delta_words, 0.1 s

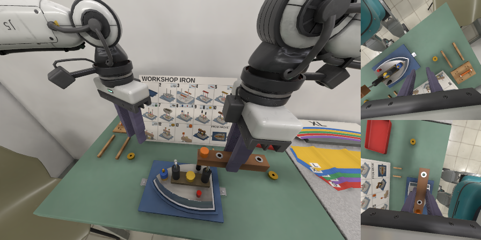R 119 250 162, 0 100 0, -11 0 -99, 29. L -131 261 250, 0 100 0, -83 0 55, 36. Base. Camera 443, 0 63 78, 100 0 0

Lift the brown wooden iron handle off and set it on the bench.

R right 31 near 4 tipaway 0 close 29 L right 23 up 5 near 14 cw 9
